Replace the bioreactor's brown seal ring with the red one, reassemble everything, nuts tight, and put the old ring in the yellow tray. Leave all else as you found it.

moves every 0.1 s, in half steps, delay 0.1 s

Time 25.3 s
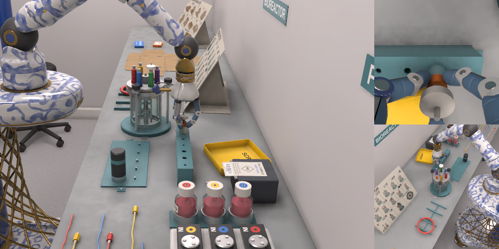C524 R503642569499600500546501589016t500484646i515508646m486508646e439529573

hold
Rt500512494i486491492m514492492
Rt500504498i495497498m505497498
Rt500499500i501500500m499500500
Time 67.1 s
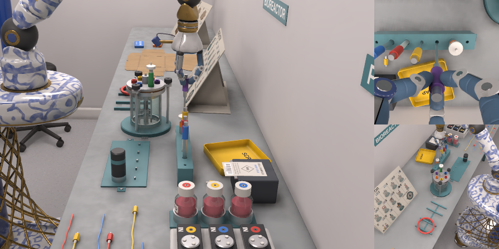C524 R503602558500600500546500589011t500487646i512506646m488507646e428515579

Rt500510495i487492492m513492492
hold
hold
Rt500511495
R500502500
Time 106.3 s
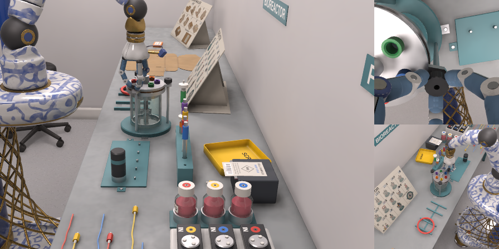C524 R462617594500600499458499409021t500482646i515510646m483509646e402502609

R500500500502382501500
R500500500502382501500
R500500500502384501500
R501500498502384501500
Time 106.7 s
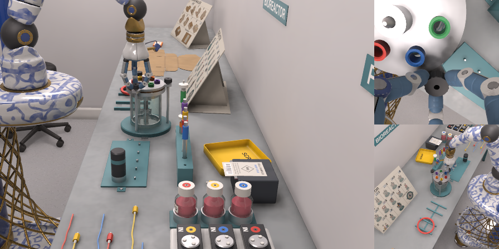C524 R462617594500600500542500409021t500482646i515510646m483509646e402500602

R501500498502382501500i487489492m517493491
R500500500500382500500e500498484
R500500500500382500500
R500500500502382501500
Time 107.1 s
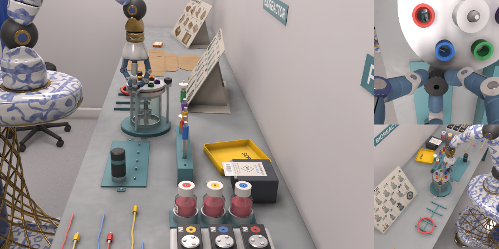C524 R462617594500600500596499473021t500482646i516509646m483509646e402499598

R501500498502382501500
R503500499502382501500
R502500501500382500500
R502500501500382500500
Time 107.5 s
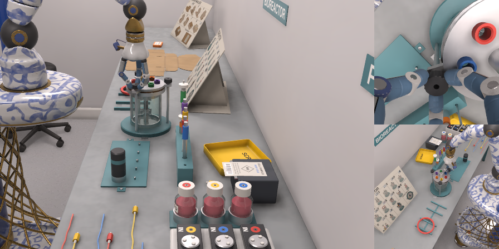C524 R462617594500600500583500556021t500481646i516509646m484509646e402499594

R500500500500382500500
R502500501502382501500
R502500501502382501500
R502500501500382500500t500513494i487490493m516494493e501500491
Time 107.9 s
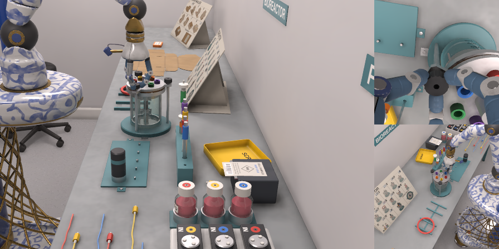C524 R462617594500600500511500599021t500481646i516509646m484509646e403498590

R502500501500382500500
R502500501500382500500
R500500500502382501500
R500500500502382501500
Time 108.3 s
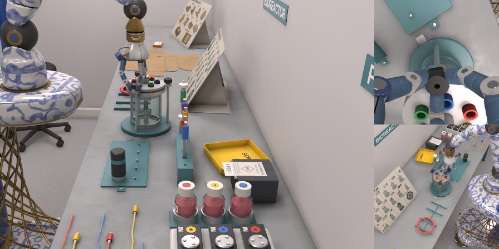C524 R462617594500600500431500572021t500482646i517509646m484510646e403498587

R500500500502386501500i485491492m515492492
R500500500500402500500
R500500500500426500500
R500500500500458500500
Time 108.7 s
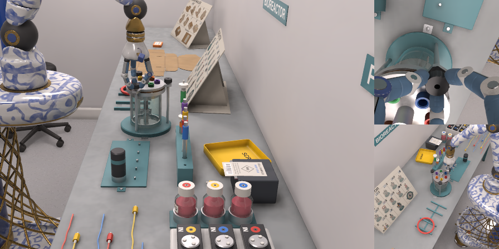C524 R462617594500600500400500510021t500482646i517510646m484509646e403499584

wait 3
Rt500506497i493495496m508496496
Rt500501500i499500500m501500500
R500498500t500499500i501500500m499500500
Rt500498500i501501500m499501500
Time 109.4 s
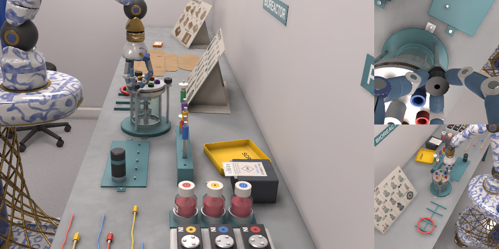C524 R462617594500600500400500503023t500481646i517510646m483510647e403499584

Rt500498500i502501500m499501500
Rt500498500i502501500m498501500
hold
R500500500t500498500
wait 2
R500498500500512500500t500499500
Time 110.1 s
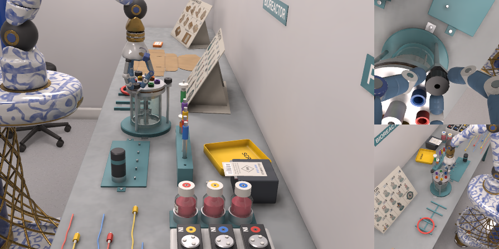C524 R462617594500600500400500503030t500477647i520512647m480511647e403499584

R500496500500534500500i501500500
R500494500500562500500
R500492500500594500500
R500494500500612500500
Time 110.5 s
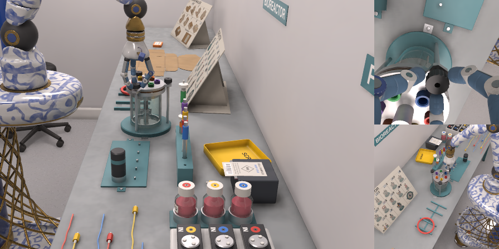C524 R462616594500600500407500536031t500476647i521512647m480511647e402498585

R500498500498618499500
R500500500498620499500e498500522
R500500500500618500500
R500498500500618500500
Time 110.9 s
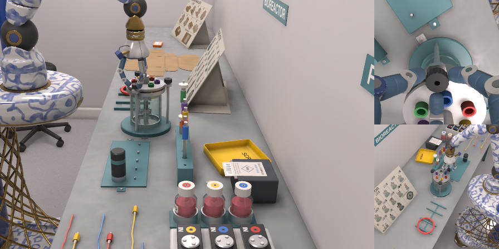C524 R462616594500600500467500595031t500476647i521512647m480511647e402498589

R501500498498618499500
R500500500498620499500
R500500500500620500500
R498500499500620500500
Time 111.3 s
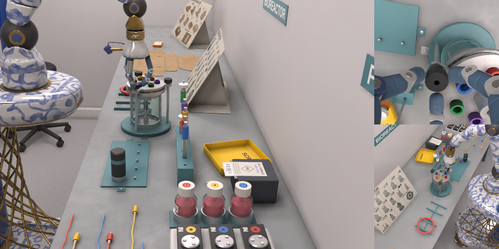C524 R462616594500600500552500585031t500476647i521512647m480511647e401498592

R498500499500618500500
R500498500500620500500
R500498500498620499500
R500500500498618499500
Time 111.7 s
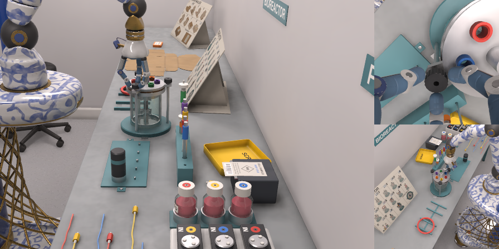C524 R462615594500600500599500515031t500476647i521512647m480511647e401498595

R500500500500618500500e500504523
R500500500500620500500
R500500500498620499500
R500500500498618499500
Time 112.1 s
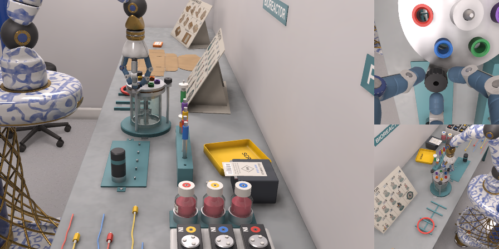C524 R462616594500600500574500433031t500476647i521512647m480511647e401499600

R500500500498618499500
R501500498498620499500
R500500500500620500500
R500500500500618500500
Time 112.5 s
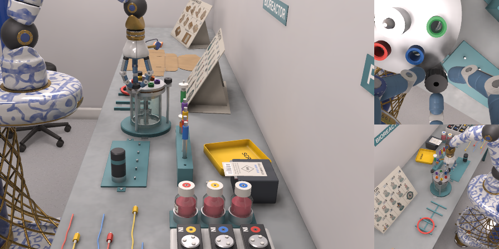C524 R462616594500600500496500400031t500476647i521512647m480511647e401500604

R500498500498618499500
R498500499498620499500e498510538
R498500499498620499500
R500500500498618499500
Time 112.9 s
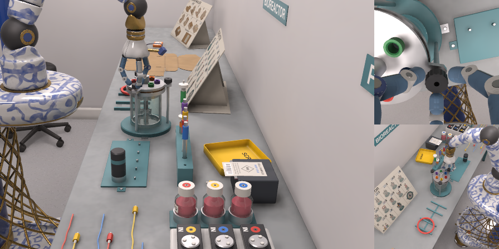C524 R462616594500600500420500439031t500476647i521512647m480511647e401502611

R500500500498618499500
R500500500500608500500
R500500500500588500500e505528557
R500498500500558500500e504530559
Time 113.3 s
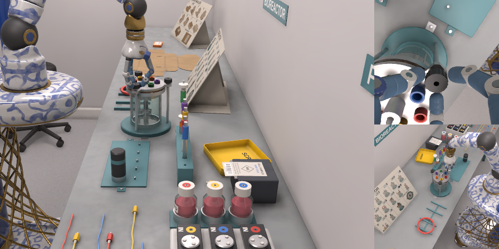C524 R462616594500600500401500516031t500476647i521512647m480511647e401506621

R501498503498526499500
R500500500
hold
hold
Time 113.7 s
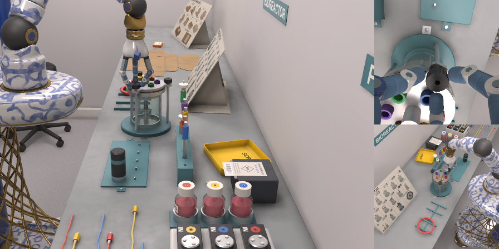C524 R462615594500600500406500534031t500476647i521512647m480511647e401508625

R500502500t500505500i496497500m505497500
R499506497e507508509
R499508497t500505500i495498500
R500506500t500505500i495498500m501500500
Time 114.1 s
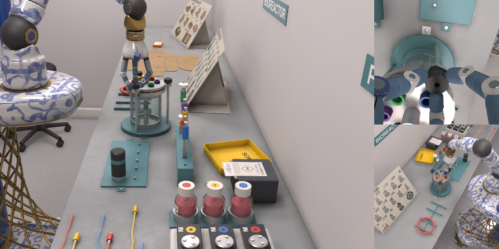C524 R462616594500600500406500534024t500481647i518510647m482510647e402509627

R498504499t500502499i496498499m505498498
R498504499500496500500t500507496i491494495m511494494
R500504500502472501500t500511494i486491491m518490490
R500502500502444501500t500513494i484491491m519490490
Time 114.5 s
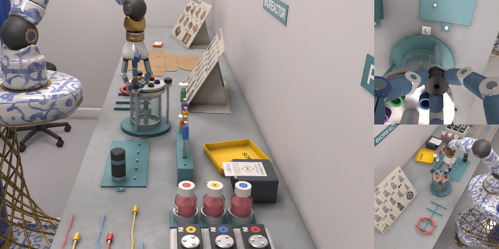C524 R462617594500600500404500526021t500482646i516509646m483509646e402509626

R500500500500414500500m518491491
R500500500500392500500i485491492
R500500500500384500500
R500500500502382501500
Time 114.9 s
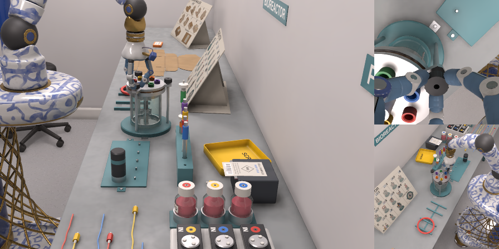C524 R462617594500600500410500456021t500482646i516509646m484509646e402504617

R498500499502382501500
R501502498500382500500
R500500500500382500500
R498500499502382501500
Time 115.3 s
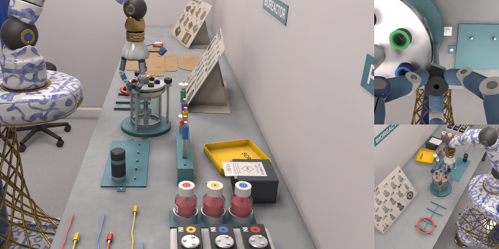C524 R462617594500600499476499403021t500482646i516509646m484509646e402501608

R499502497502382501500
R501500498502382501500
R500500500500382500500e500496481
R500502500500382500500
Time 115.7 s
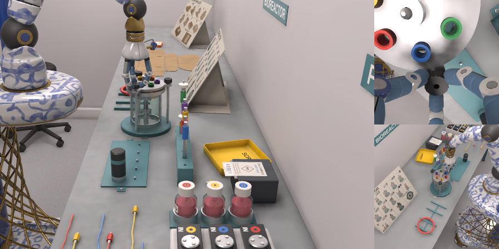C524 R462617594500600500559500419021t500482646i516508646m484509646e402500602

R500502500502382501500
R501500498502382501500
R501500498502382501500
R501502498500382500500
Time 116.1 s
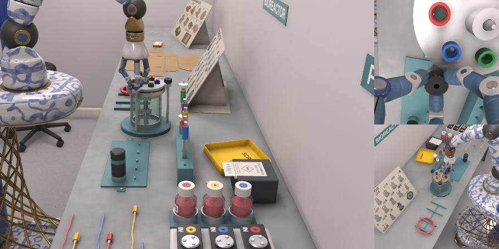C524 R462617594500600500600500493021t500482646i516509646m484509646e402499597

R501502498500382500500
R500500500500382500500
R500502500501382503500
R500502500501382503500m516490491
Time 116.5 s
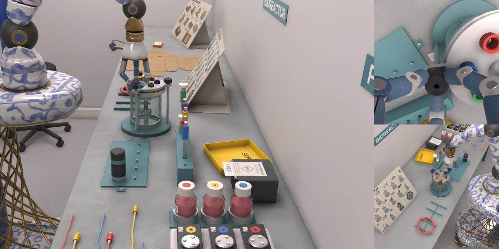C524 R462617594500600500570500571020t500482646i516509646m484509646e402498593

R501500498500382500500
R500500500500382500500e501500491
R500502500502382501500
R500502500502382501500
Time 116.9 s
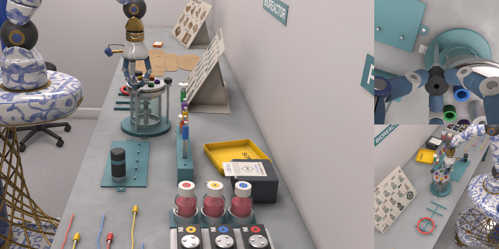C524 R462617594500600500490500600020t500482646i516509646m484508646e402498590

R500500500500382500500
R500500500500382500500
R500498500502382501500
R500496500502386501500
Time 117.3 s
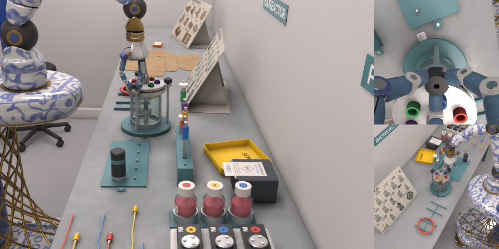C524 R462616594500600500418500557021t500482646i516509646m484509646e403498587

R500496500500402500500
R500498500500426500500
R500500500500458500500
hold
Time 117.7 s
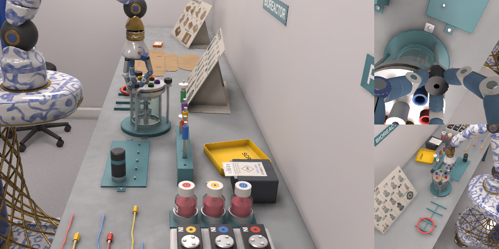C524 R462616594500600500400500505021t500482646i516508646m484509646e403498585

Rt500511495i487493493m514492493
Rt500509496i489494495m511494495
R500496500500502500500
R501476498500514500500m511493494
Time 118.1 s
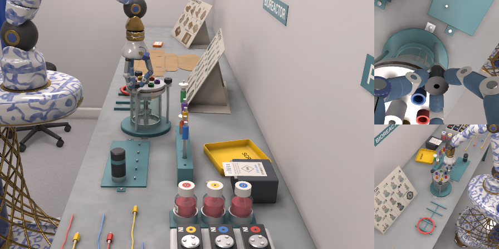C524 R462616594500600500400500505021t500482646i516509646m484509647e402498585

R500456493500532500500i489494494
R493450473500568500500
R489460449500600500500i488493494m512492494
R486488433500616500500t500511495i487492493m514491493
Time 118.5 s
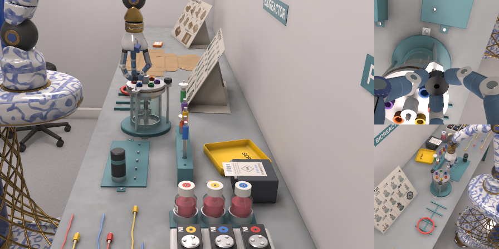C524 R461607588500600500413500549021t500482646i516509646m484509647e395496585

R485516428500618500500t500512495i485491492m516491492
R486540431499620502500t500513494i484491491m516490491
R487552436497620501500
R486560445497618501500e540514499
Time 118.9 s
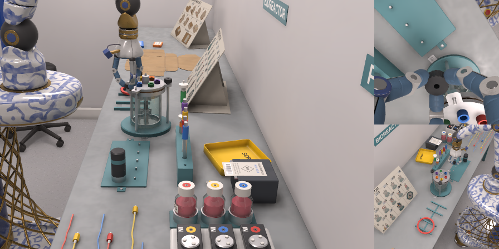C524 R458614573500600501483499598021t500482646i516509646m484509647e398497582

R488564451498618499500e546518502
R491570457498620499500
R491572460498620499500
R491574464498618499500
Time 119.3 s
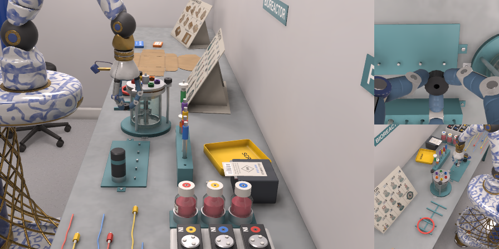C524 R456629563500600501565500576021t500482646i516509646m484509647e410502582

R491574469498618499500
R493576473498618499500
R494578475500618500500
R495578481500616500500e567556498
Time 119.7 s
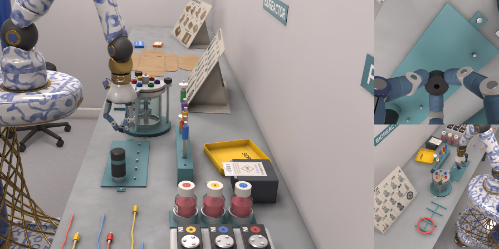C524 R454646557500600500600500498021t500482646i516509646m484509647e424511581

R497574486498608499500e559556498
R498558492498574499500
R499538497498534499500
R500518500500510500500
